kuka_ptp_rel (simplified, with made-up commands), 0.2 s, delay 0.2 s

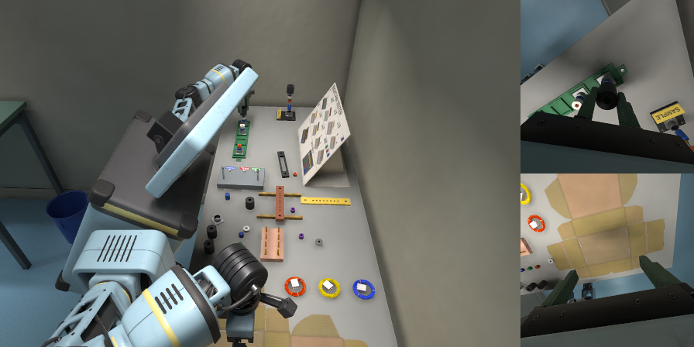R joints 34 117 23 125 126 -94 41, 340 -364 278, 0 0 -100, 0 -100 0, 110. L joints 145 101 -102 57 79 -97 90, 243 820 95, 0 1 -100, 72 70 0, 34. Torso joints 356. Base. Camera 388 -695 983, -3 76 -65, 100 4 0

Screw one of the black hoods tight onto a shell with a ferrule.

R: PTP_REL {A1 -0.09, A2 0.08, A3 0.05, A4 -0.05, A5 0.03, A6 0.05, A7 -0.02}
L: PTP_REL {A1 -1.53, A2 -0.44, A3 0.59, A4 -0.49, A5 0.64, A6 0.24, A7 23.53}
L: GRIP(29.8)
